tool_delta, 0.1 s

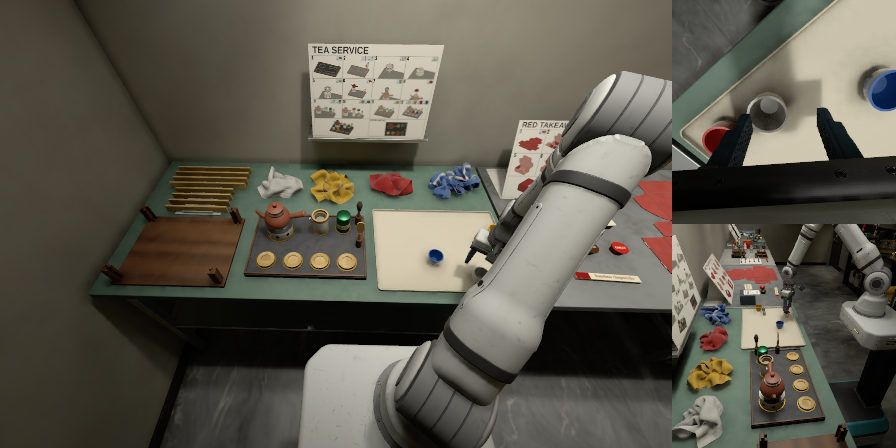R 437 720 423, -2 100 0, -83 -1 56, 63. Base. Camera 806, 0 78 63, 100 0 0

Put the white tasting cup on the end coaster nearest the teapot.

R490481516501499504500 B500500500
